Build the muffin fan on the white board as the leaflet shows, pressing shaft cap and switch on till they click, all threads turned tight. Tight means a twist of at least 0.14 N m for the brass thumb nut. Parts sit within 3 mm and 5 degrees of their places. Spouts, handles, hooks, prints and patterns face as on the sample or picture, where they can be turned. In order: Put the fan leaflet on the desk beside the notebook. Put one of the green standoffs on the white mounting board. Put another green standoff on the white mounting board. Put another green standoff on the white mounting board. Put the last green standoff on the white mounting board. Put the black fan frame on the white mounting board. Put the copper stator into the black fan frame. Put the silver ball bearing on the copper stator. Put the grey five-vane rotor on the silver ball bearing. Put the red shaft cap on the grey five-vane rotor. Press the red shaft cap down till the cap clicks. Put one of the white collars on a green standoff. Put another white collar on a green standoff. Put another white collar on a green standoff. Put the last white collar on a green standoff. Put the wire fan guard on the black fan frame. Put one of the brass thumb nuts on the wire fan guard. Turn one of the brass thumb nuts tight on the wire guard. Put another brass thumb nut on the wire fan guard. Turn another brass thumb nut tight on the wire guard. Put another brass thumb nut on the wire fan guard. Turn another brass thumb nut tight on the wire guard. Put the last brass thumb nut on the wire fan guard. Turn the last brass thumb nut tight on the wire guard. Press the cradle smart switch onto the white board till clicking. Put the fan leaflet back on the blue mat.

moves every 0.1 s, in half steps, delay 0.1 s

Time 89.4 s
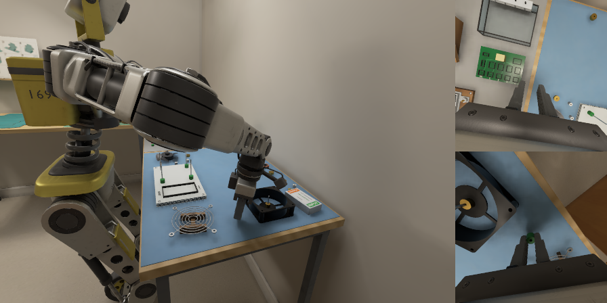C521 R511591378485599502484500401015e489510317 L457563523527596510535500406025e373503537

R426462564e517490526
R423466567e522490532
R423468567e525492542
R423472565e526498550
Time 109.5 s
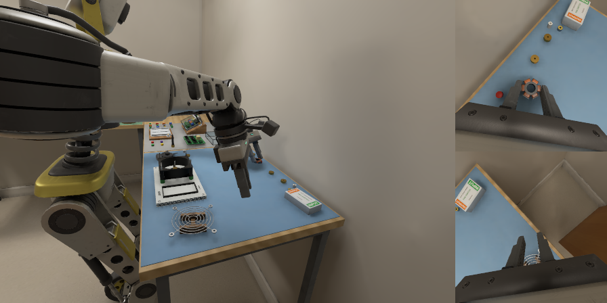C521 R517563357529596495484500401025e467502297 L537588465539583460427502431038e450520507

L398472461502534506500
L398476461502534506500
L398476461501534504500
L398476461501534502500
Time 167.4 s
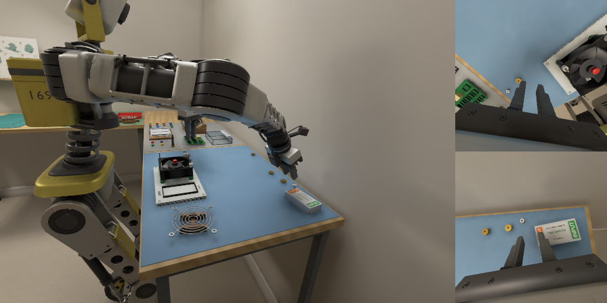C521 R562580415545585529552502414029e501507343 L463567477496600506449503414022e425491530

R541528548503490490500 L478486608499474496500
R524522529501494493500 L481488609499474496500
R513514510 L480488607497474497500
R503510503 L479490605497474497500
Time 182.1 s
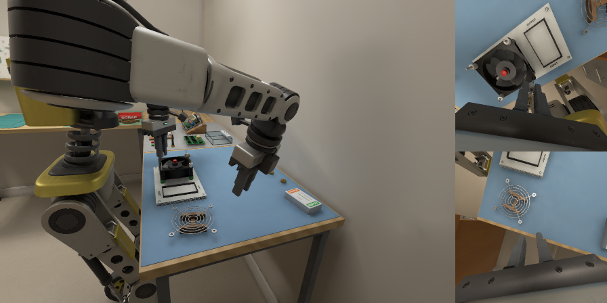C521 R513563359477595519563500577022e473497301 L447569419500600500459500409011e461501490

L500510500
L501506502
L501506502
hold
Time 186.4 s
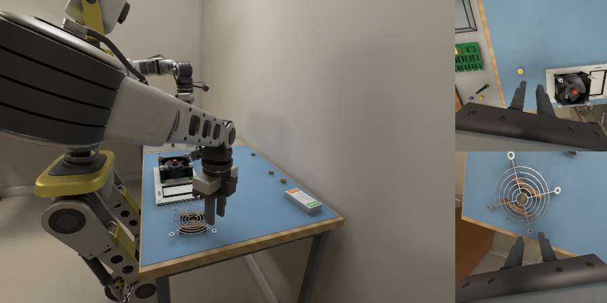C521 R499584358500600500557500582030e469503298 L461553482509600503506502400021e410495536

L491520611500476496500
L485524609500476494500
L484528605500476494500
L482526591500480496500
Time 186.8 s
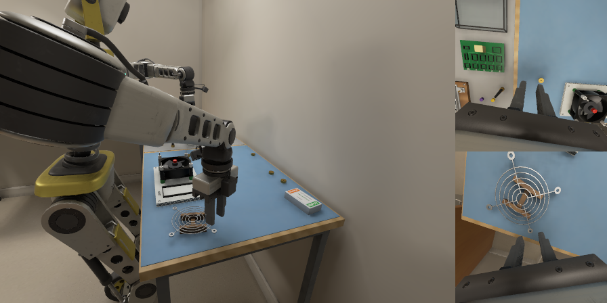C521 R499584358500600500557500582030e469503298 L459557506512599504524501403021e390501540

L484524569501486497500
L491520542501490497500
L496514521
L499506507
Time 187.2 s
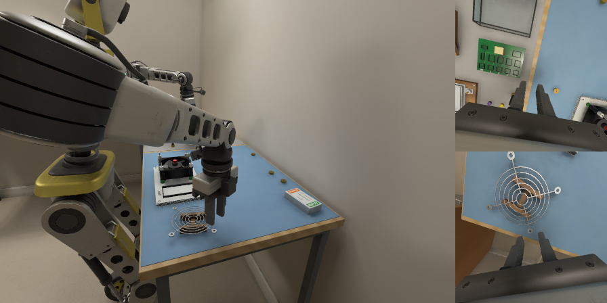C521 R499584358500600500557500582030e469503298 L456563522514599505535500406021e380503539

hold
hold
R499512498
R499524496
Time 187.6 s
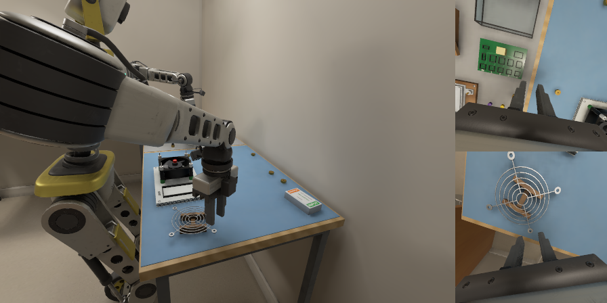C521 R499584358500600500557500582030e469503298 L456563523514599506535500406021e379503539

R497536499
R497542499
R500536500
R500524500e507510506
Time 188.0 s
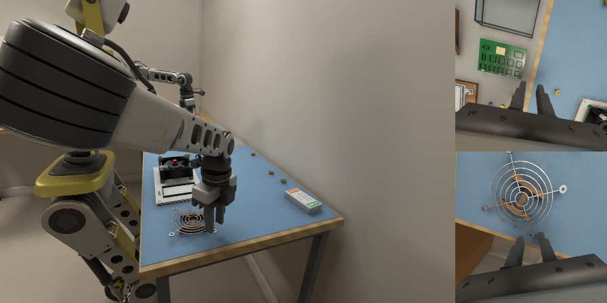C521 R499591358500600500557500582030e471504299 L456563523514599506535500406021e379503539

Re501510502 Le500496500
R500502500
hold
R500500500500500500470
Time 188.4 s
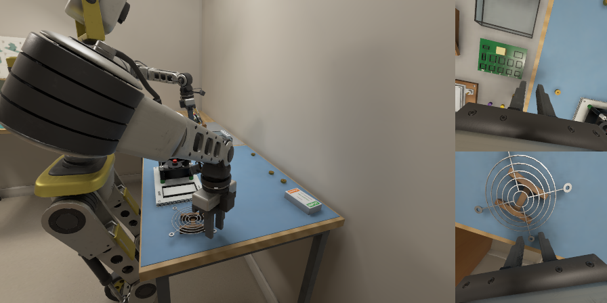C521 R499594358500600500557500582030e471506300 L456563522514599506535500406021e379502539

hold
hold
hold
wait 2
R499484507
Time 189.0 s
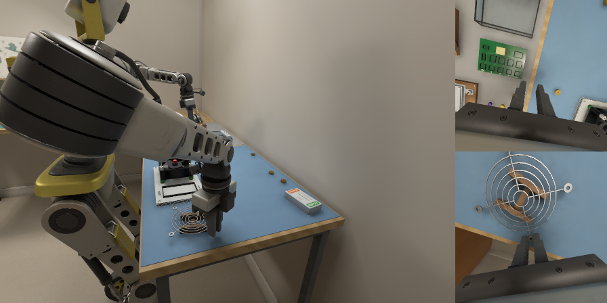C521 R499594358500600500557500582012e471506300 L456563522514599506535500406021e379503539

R494466517
R483450543498496501500
R472444569498494501500
R465446585500494500500
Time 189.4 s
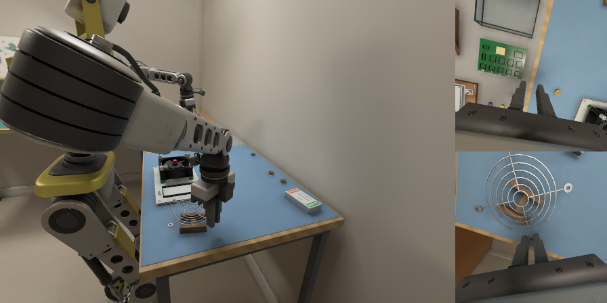C521 R496586364500600500556500583012e475504302 L456563522514599506535500406021e379503539

R465452589500494500500
R464458594501492502500e566480575 Le501500502
R463460597501492502500e567478587
R461464597500492500500e563480593
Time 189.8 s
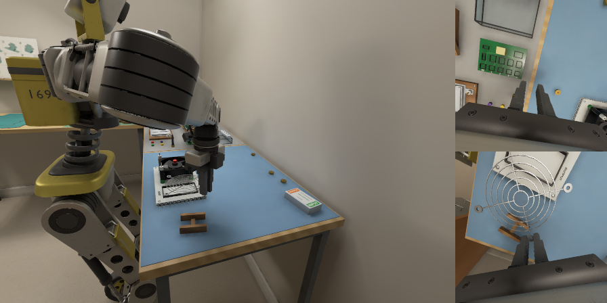C521 R490577381500600499552500585012e485502313 L456563522514599506535501406021e379503539

R459468598502492499500e555480601
R459472598503492501500
R462474599501492502500
R460478600501492502500
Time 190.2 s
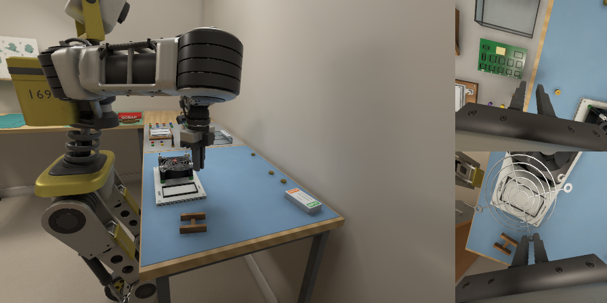C521 R482570402500600500547500588012e498497334 L456563522514599506535500406021e379503539

R461486597500492500500
R466500587502494499500
R471512572502494499500
R483520543e499508552
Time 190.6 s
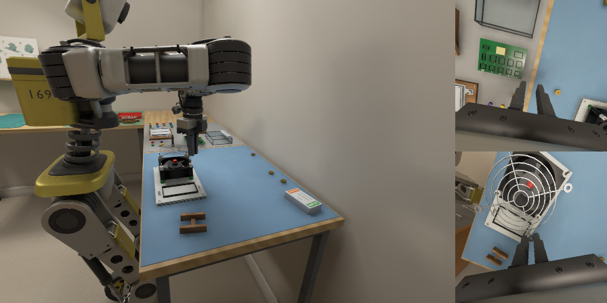C521 R474567423500600499542501591012e503497359 L456563523514599506535500406021e379503539

R494524517
R500520504
R500512500
R500506500
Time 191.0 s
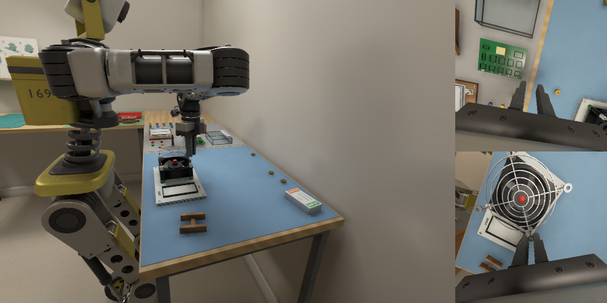C521 R472571429500600500541500591012e503499366 L456563522514599506535500406021e379502539

R499506498
R502504499
R502502499
hold
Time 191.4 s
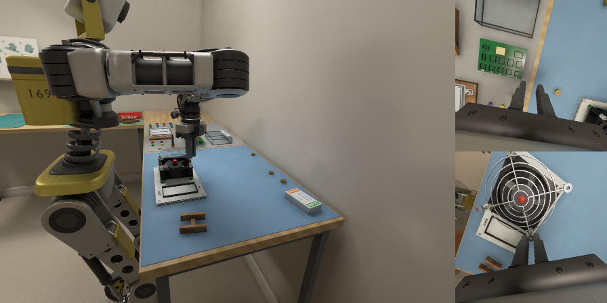C521 R472573429500600500541500591012e503500366 L456563522514599506535500406021e379502539

hold
R497506499501498502500
R496512500
R497514499
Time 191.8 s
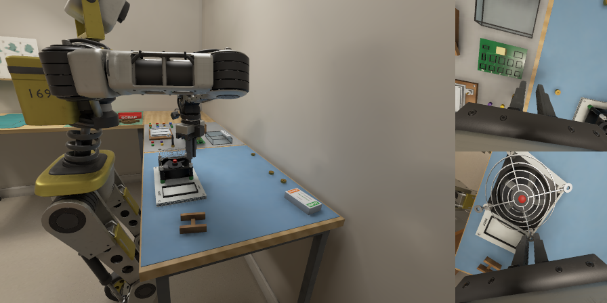C521 R472574429499600500540500592012e503500366 L456563523514599506535500406021e379502539

R500512500
R500508500
hold
hold
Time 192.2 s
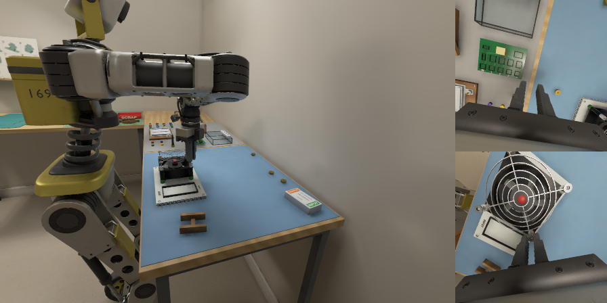C521 R471576429499600500540500592012e503502366 L456563523514599506535500406021e379502539

hold
R500508500
R500514500
R500516500
R500512500
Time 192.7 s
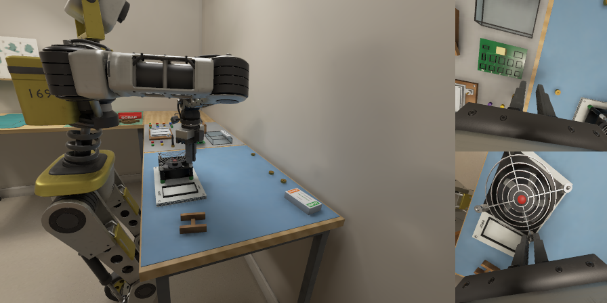C521 R471578429499600500540500592012e503503366 L456563523514599506535500406021e379502539

R500508500
hold
hold
R500500500500500500514 L500504485499500503516
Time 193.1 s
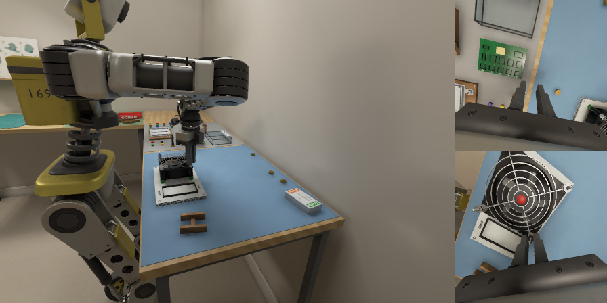C521 R471579429499600500540500592012e503504366 L456563522514599506535500406021e379502539

R500498500 L501510465498500505500
R501484497 L502528439497500508500
R505464491502502499500 L500546420496500510500
R519450471505510502500 L500560409496500510500
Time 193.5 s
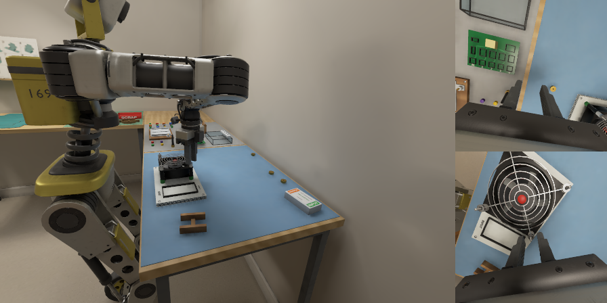C521 R472575428500600501541499591026e503502365 L456569511508600504536500407037e387503539

R534444450508518503500 L500564409496500510500
R544450431511524506500 L501564416496500510500
R549462422512526508500 L502560428495500509500
R553472416512528508500 L500548452498500505500e551514493
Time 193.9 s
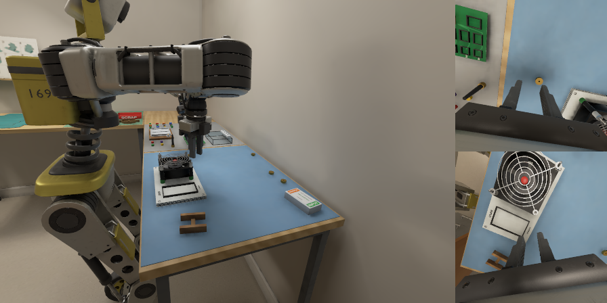C521 R479566416497600508553495585026e502498348 L456581495502600501535500406037e400506539

R555480416512528508500e448496370 L500534474499500503500
R555484416510528509500 L501518491
R554488414511528511500 L499510498
R554490414511528513500
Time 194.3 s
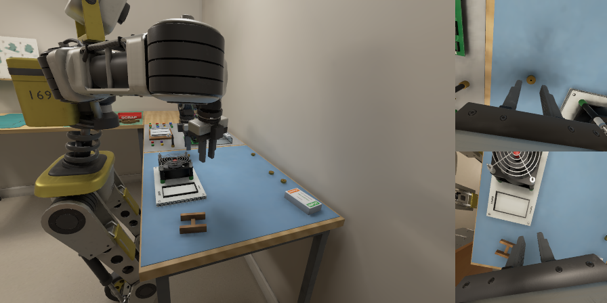C521 R490561398493598517569492572026e491498320 L456587490500600500536500407037e408509537

R556494413511528513500 L500502500
R557498415509528512500
R555500416510528513500
R555502416510528513500
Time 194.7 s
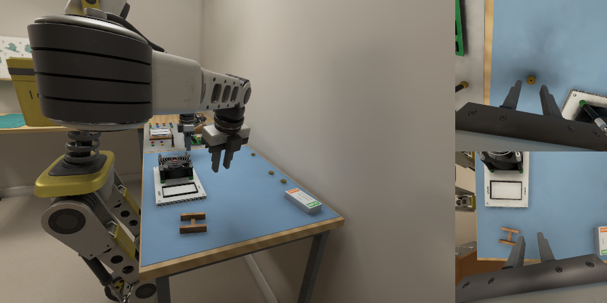C521 R502560380489595528583494555026e475501302 L456588490500600500536500407037e408509537

R551506417510526513500
R544508431507522512500
R533510448504516509500
R520510470502510506500
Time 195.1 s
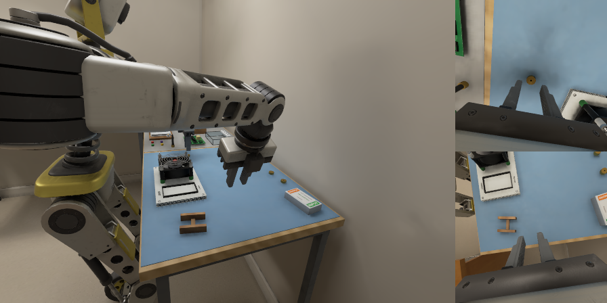C521 R511561363486592537592499539026e466503296 L456588490500600500536500407037e408509537

R511510485501506504500
R504506494
hold
hold
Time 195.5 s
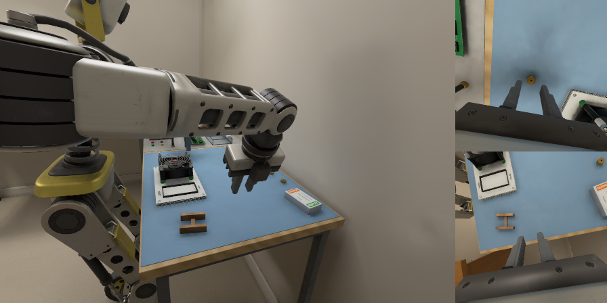C521 R513563360485591538593501536026e465504296 L456588490500600500536500407037e408509537

L498510501
L497524499
L497536499
L499542498
L499536498
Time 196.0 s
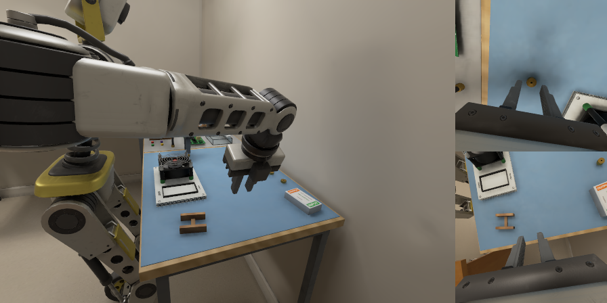C521 R513563360485591538593501536026e465504296 L456594490500600500536500407037e409512537

L500524500
L500510500
hold
hold
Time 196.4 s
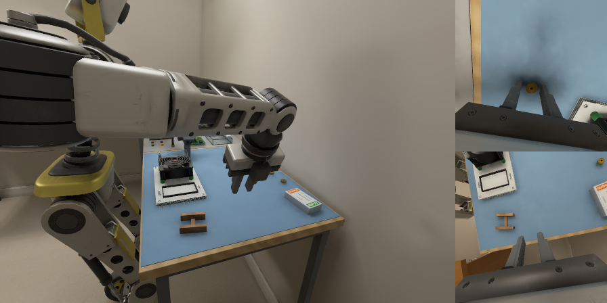C521 R513563360485591538593501536026e465504296 L456598489500600500536500407037e410514536

L500500500500500500462
hold
hold
hold
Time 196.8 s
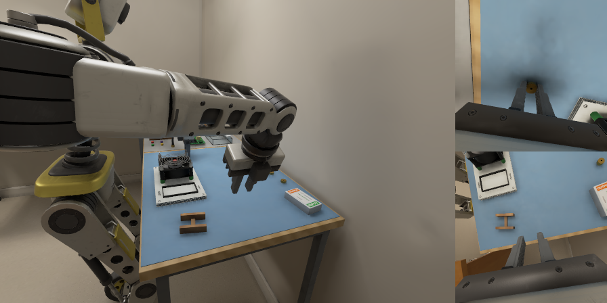C521 R513563360485591538593501536026e465504296 L456598489500600500536500407019e410514536

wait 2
L500484494
L500466485500498500500
L499448460500496500500
L497440432500492500500e539484491
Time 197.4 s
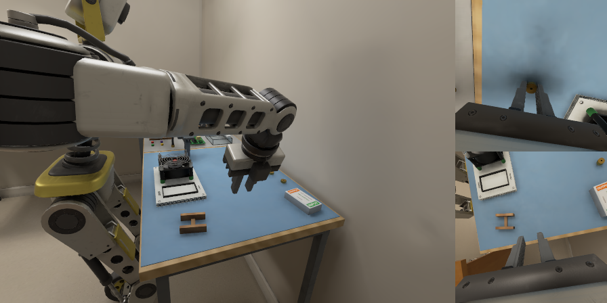C521 R513563360485591538593501536026e465504296 L456594488500600500536500407019e410513537

L496440415500492500500e560484483
L496444409500490500500e570488476
L493450406500490500500e580494464
L492454404498490501500e584494456
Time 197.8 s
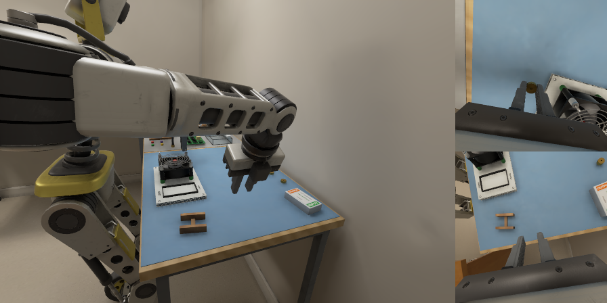C521 R513563360485591538593501536026e465504296 L455582472500600500542500409019e421510533

L491458402499490503500
L490460400500488500500
L488462399500488500500
L488466399498490501500
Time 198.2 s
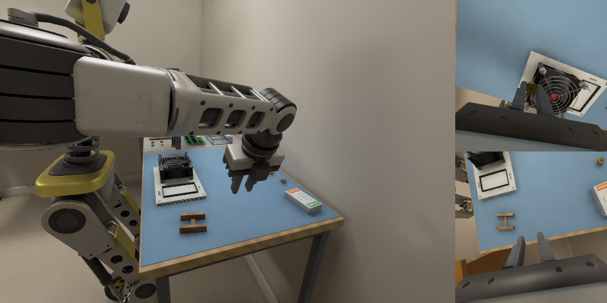C521 R513563360485591538593501536026e465503296 L453573451500600500549500413019e440509521

L486472400498490501500
L484478401500488500500e568492402
L484492412500490500500
L489508429500492500500
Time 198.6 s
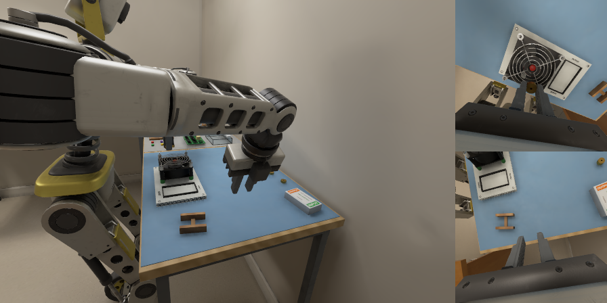C521 R513563360485591538593501536026e465503296 L449566429500600500555500417019e456508501

L493520460
L499524486
L499520498
L500512500
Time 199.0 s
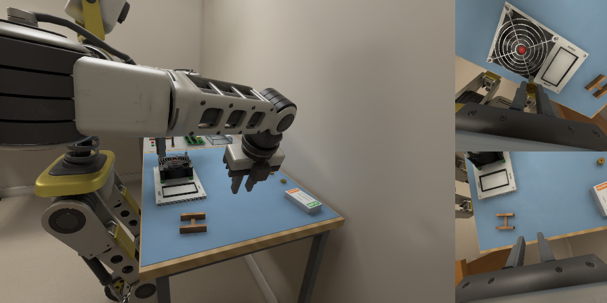C521 R513563360485591538593501536026e465503296 L447570419500600500558500419019e461511490

L500506500
L500504500
hold
L500502500
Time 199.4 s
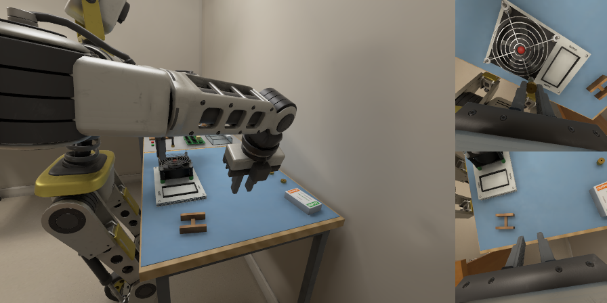C521 R513563360485591538593501536026e465503296 L447571419500600500558500419019e460511490

hold
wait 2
L499506498
L496512495
L496516495
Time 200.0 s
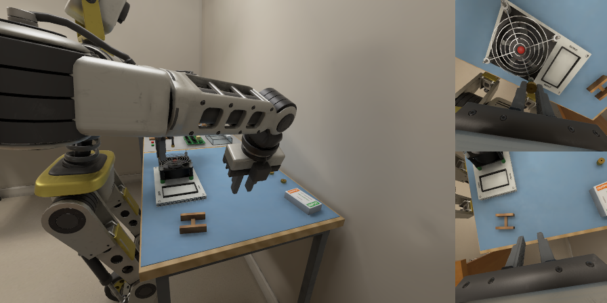C521 R513563360485591538593501536026e465503296 L447572419500600500558500419019e460512490

L497518499
L500518500
L500516500
L500510500
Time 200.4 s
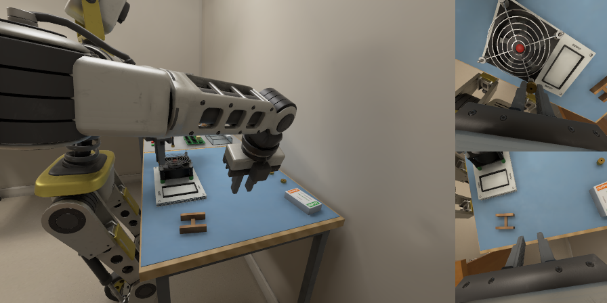C521 R513563360485591538593501536026e465503296 L447576419500600500558500419019e460514489

hold
hold
L500502500500500500510
L500502500500500500509
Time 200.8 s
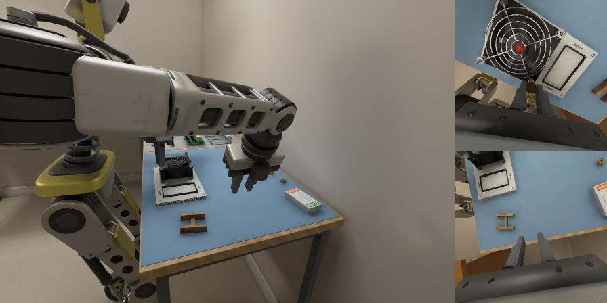C521 R513563360485591538593501536026e465503296 L446577419500600500558500419019e460515489

L500500500
hold
hold
L503500501
L503500501499500498472
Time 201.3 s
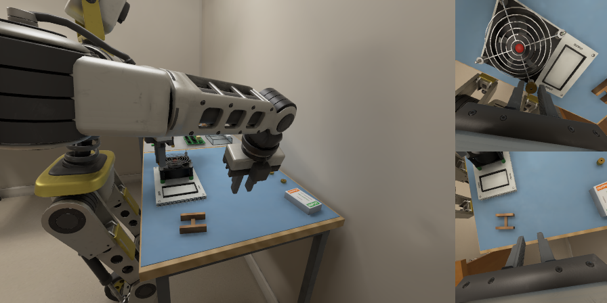C521 R513563360485591538593501536026e465503296 L447577419500600500558500419028e460515489

hold
hold
hold
L500500500500524500500
L500500500500566500500
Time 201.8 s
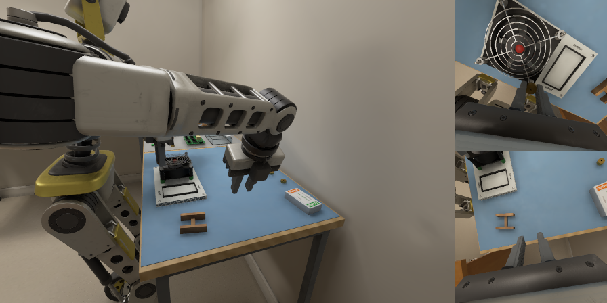C521 R513563360485591538593501536026e465503296 L447577419500600500557500418019e460514489

L500500500500596500500
L500500500500608500500
L500500500500610500500
L500500500500610500500
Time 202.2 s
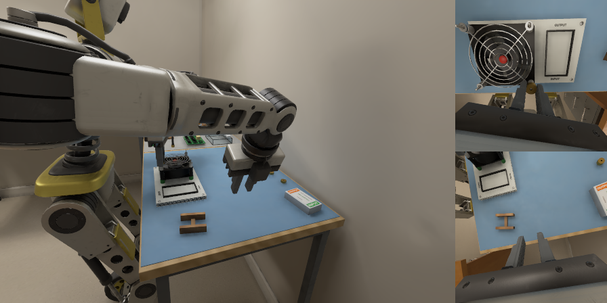C521 R513563360485591538593501536026e465503296 L447577419500600500501500400019e461511489

L500500500500610500500e504474494
L500500500500610500500
L500500500500608500500
L500500500500608500500
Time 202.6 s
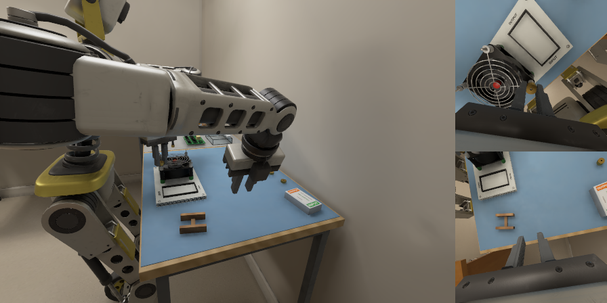C521 R513563360485591538593501536026e465503296 L447577419500600500429500430019e462506488

L500500500500610500500
L500500500500610500500
L500500500500610500500
L500500500500610500500
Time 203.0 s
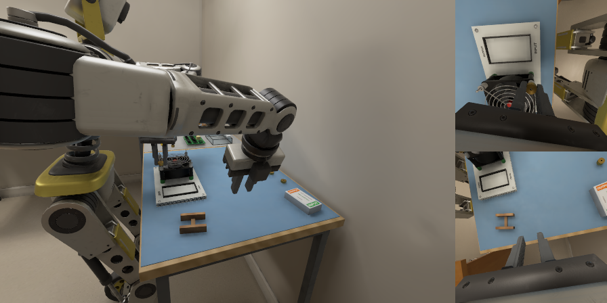C521 R513563360485591538593501536026e465503296 L447577419500600500400500502019e462503487

L500500500500610500500
L500500500500608500500
L500500500500608500500
L500500500500610500500
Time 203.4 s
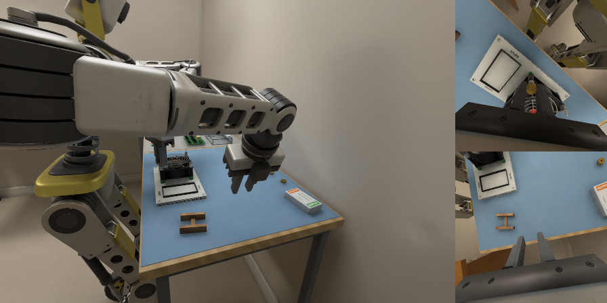C521 R513563360485591538593501536026e465503296 L447577419500600500432500574019e462500486

L500500500500610500500e501478491
L500500500500610500500
L500500500500610500500
L500500500500610500500
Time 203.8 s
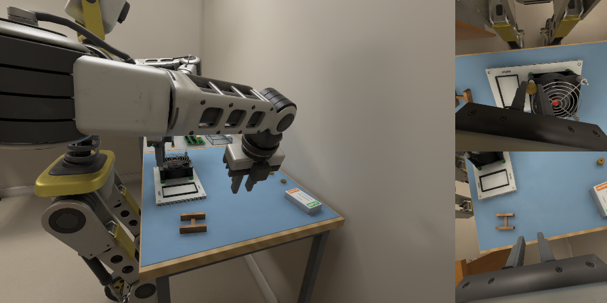C521 R513563360485591538593501536026e465503296 L447577419500600500506500600019e462496484

L500500500500610500500
L500500500500608500500
L500500500500608500500
L500500500500610500500
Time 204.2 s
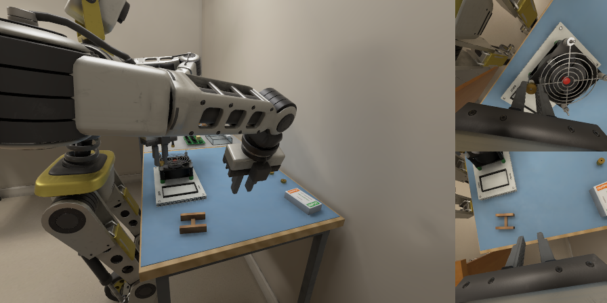C521 R513563360485591538593501536026e465503296 L447577419500600500576500565019e462493483

L500500500500586500500
L500500500500544500500
hold
hold
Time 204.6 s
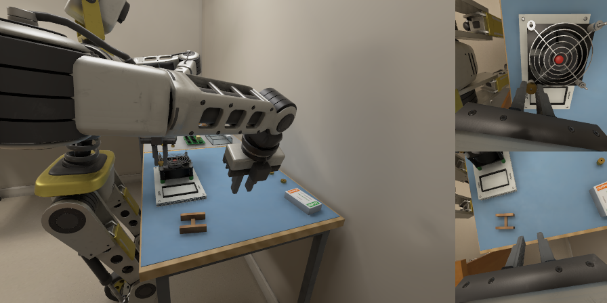C521 R513563360485591538593501536026e465503296 L447577419500600500599500512019e462492483

L500500500500498500510
L500500500500498500509
L500500500500500500500
hold
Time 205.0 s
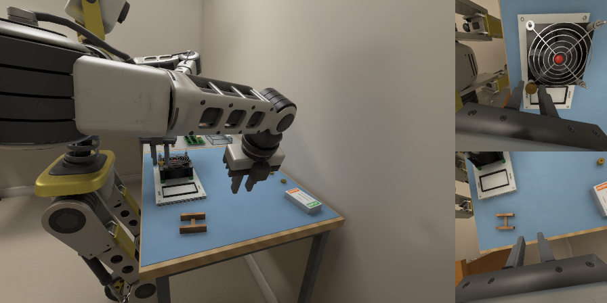C521 R513563360485591538593501536026e465503296 L447577419500600500599500512028e462492483

L500500500500492500500
L500500500500456500500
L500500500500416500500
L500500500500394500500e500506504
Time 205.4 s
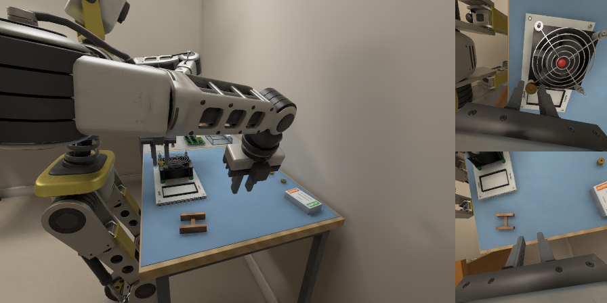C521 R513563360485591538593501536026e465503296 L447577419500600500595500533028e462493483

L500500500500390500500
L500498500500390500500
L500500500500392500500
L500500500500392500500
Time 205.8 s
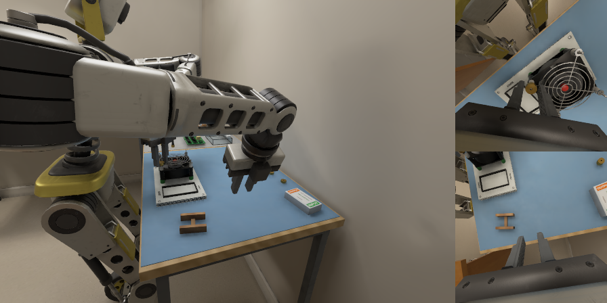C521 R513563360485591538593501536026e465504296 L447577419500600500542500591028e462494484

L502500499500390500500
L500500500500390500500
L501500502500390500500
L500500500500390500500e500506506
